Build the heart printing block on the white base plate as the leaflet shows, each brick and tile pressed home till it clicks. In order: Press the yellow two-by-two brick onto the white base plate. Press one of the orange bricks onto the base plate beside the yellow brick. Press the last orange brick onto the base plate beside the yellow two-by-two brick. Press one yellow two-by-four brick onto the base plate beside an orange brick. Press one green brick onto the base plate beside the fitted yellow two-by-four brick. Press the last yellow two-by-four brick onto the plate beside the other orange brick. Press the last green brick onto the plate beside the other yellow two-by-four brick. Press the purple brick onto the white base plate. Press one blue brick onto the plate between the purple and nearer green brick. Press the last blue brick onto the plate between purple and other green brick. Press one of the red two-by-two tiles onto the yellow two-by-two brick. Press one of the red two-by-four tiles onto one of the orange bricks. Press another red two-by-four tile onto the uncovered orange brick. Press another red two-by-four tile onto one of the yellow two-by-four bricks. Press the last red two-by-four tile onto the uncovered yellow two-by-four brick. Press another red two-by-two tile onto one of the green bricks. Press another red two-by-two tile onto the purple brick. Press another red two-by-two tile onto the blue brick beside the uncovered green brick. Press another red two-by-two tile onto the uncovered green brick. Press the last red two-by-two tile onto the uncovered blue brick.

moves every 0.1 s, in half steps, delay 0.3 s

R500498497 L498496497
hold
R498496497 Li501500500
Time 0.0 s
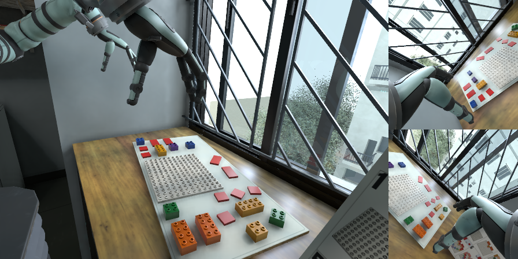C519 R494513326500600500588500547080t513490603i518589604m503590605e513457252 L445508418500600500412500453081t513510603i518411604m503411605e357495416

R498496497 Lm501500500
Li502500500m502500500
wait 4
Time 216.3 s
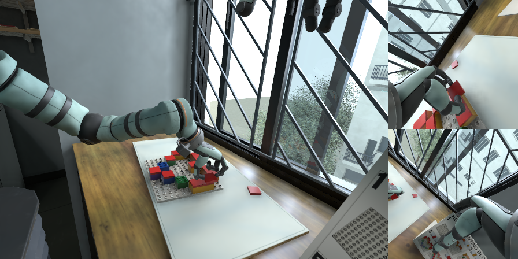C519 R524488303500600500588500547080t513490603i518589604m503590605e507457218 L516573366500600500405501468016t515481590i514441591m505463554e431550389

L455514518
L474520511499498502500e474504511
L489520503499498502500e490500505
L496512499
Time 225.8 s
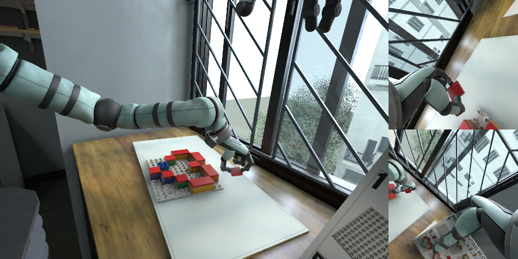C519 R524488303500600500588500547080t513490603i518589604m503590605e507457218 L535573375501600500401501487016t514481590i514441591m505463554e440540391

L397498532499486502500
L399500531499488504500
L404500528499488504500
L411502526499488502500
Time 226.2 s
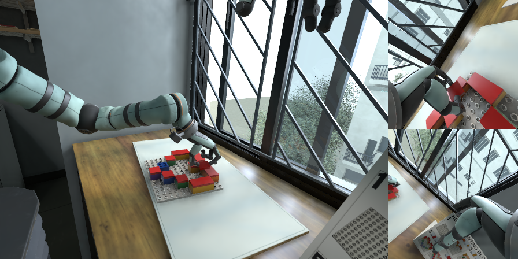C519 R524488303500600500588500547080t513490603i518589604m503590605e507457218 L510573383501600501403501475016t514481590i514441591m505463554e415547402

L425508520499490502500
L443514517501492502500
L466520509501494502500
L487522502499496502500
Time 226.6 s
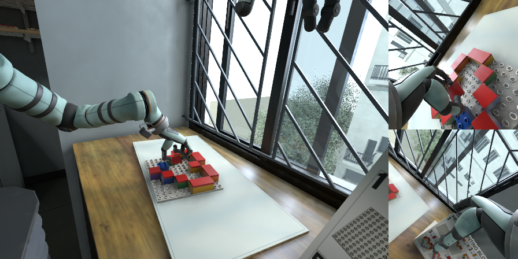C519 R524488304500600500588500547080t513490603i518589604m503590605e507457218 L492573389501600500405501468016t514481590i514441591m505463554e401548407

L496514501
hold
hold
hold
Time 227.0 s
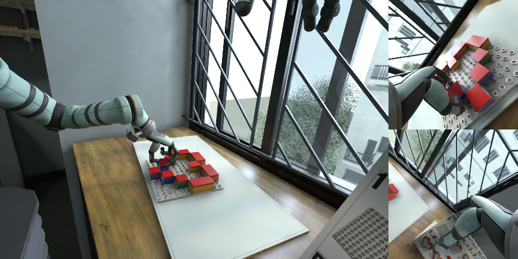C519 R524488304500600500588500547080t513490603i518589604m503590605e507457219 L484578391500600501407500463016t514481590i514441591m505463554e393549407

hold
L498500499500498500500
L496498501500496500500
L494498500
L492500498
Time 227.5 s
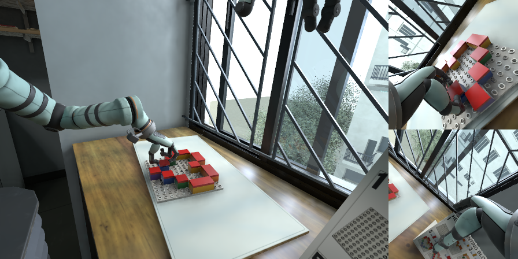C519 R524488303500600500588500547080t513490603i518589604m503590605e507457219 L484578391500600501407500463016t514481590i514441591m505463554e393549407

L494504498
L498504499t500498500i500504499
L499500498t500499500i500502500
L499498498t500501500i500499500
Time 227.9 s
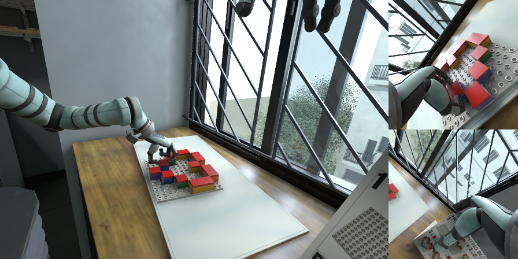C519 R524488304500600500588500547080t513490603i518589604m503590605e507457219 L483579391500600501408500461016t514480590i514440591m505463554e392549407

L500496500t500502500
L502494501t500503500i500498500
L500486500t500503500i500497500
L499480498t501497501i500503500m500501509
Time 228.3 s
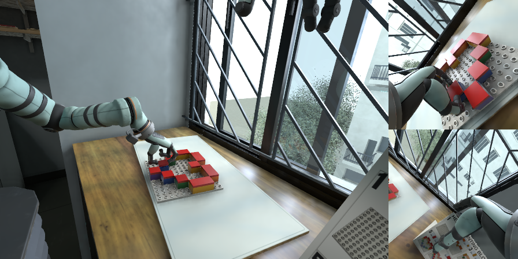C519 R524488304500600500588500547080t513490603i518589604m503590605e507457219 L483579391499600500408500461017t513481590i514440592m505463554e392549406

L496484499i500505500
L494492500
Lt500497500i500505500
Li500504500
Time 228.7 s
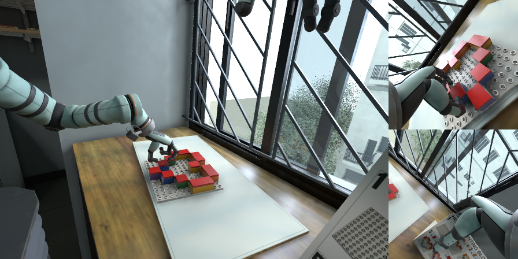C519 R524488304500600500588500547080t513490603i518589604m503590605e507457219 L483576391500600500408500461016t514481591i514441592m505464561e393548407

Lt500498500
L499498498t500497500i500502500
Li500501500
L498500499t500499499i500503499m500500499
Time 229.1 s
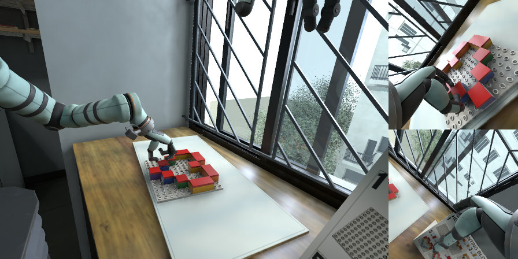C519 R524488304500600500588500547080t513490603i518589604m503590605e507457219 L483576391500600500408500461010t514478591i515446592m505464563e392548407

L498500499i500501500m500499500
L498500499t500500499i500501499m500500499
L498506499t501499500i500499500m500500501
L498514499
L499516498t500499501
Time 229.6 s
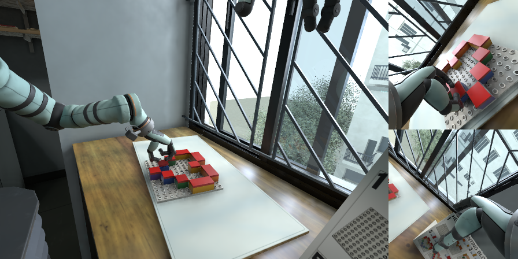C519 R524488304500600500588500547080t513490603i518589604m503590605e507457219 L483577391500600500408500462008t514476590i515448591m505463562e392548407

L499520498
L498518499i500500501m500500499
Lt500497500i500502501m500500498
Lt501497500m500500497
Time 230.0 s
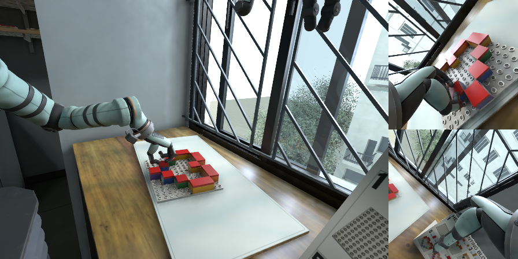C519 R524487303500600500588500547080t513490603i518589604m503590605e507457219 L483579391500600501408500461006t514474590i515447590m505464563e392549407

Lm500500497
Li500502501m500500497
Lm500500497
L497512497
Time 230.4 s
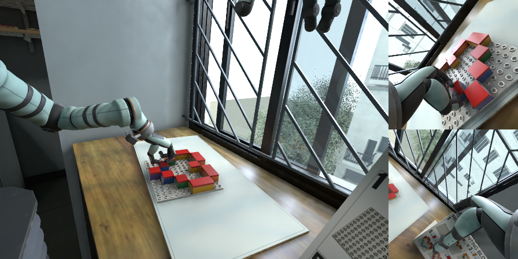C519 R524488303500600500588500547080t513490603i518589604m503590605e508457219 L483579391500600501408501461004t514472588i515448589m505463560e392549406

L497502497m500500497
L496486499
L496464499m500500498
L497440497t500501501i500500501m500499499
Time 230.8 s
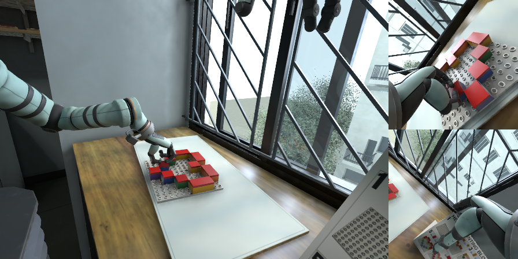C519 R524488303500600500588500547080t513490603i518589604m503590605e508457219 L483579391500600501408500461002t515471588i515449589m505463557e392549406

L499418498t500507508i498493508m500500501
L498404501500498500500t500523515i497476515m500500505
L492408519500496500500t499534513i498465511m500501507
L486422542500494500500t500530506i500473504m500500505
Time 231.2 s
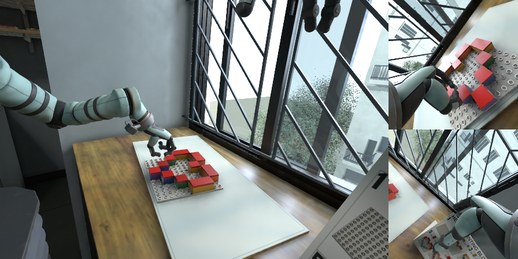C519 R524487304500600500588500547080t513490603i518589604m503590605e507457219 L483567391500600501408500461005t515473592i515448593m505463555e395544410

L475452570500492500500t498518499m500500503
L467482590500490500500i500495499e449480510
L466496594500490500500e449492504
L468500588500490500500e456494502
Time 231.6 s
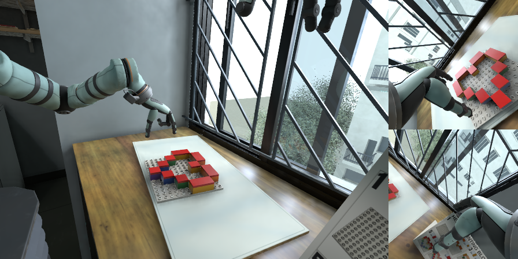C519 R524488303500600500588500547080t513490603i518589604m503590605e507457219 L481552398500600501409500458054t515506605i513415605m505464561e396536415

L475506572502492501500e467498499
L480512553502494501500e479504494
L487518530
L493520510502496501500
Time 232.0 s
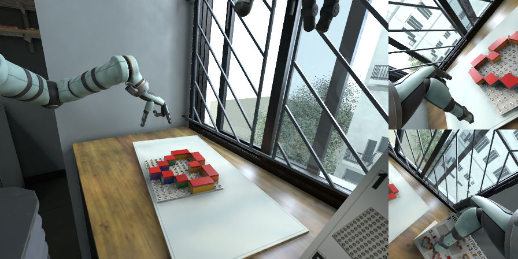C519 R524487304500600500588500547080t513490603i518589604m503590605e507457219 L473552420500600500413500451060t513510603i512411604m505464562e382532417

L498512501
hold
hold
hold
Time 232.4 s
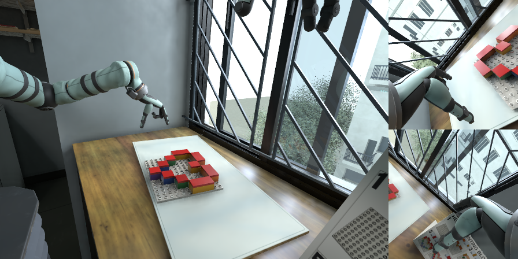C519 R524488304500600500588500547080t513490603i518589604m503590605e507457218 L472556424500600500414500449060t513510603i512411604m505464562e380533415

hold
hold
L501496496
hold
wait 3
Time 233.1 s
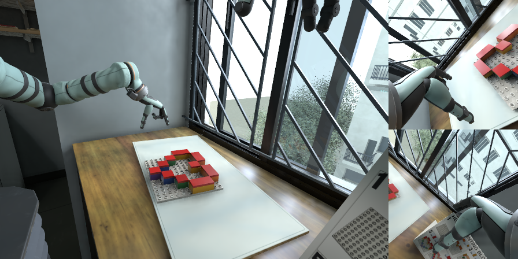C519 R524488304500600500588500547080t513490603i518589604m503590605e507457219 L472556424500600501414500449060t513510603i512411604m505464562e380534415

hold
hold
hold
hold
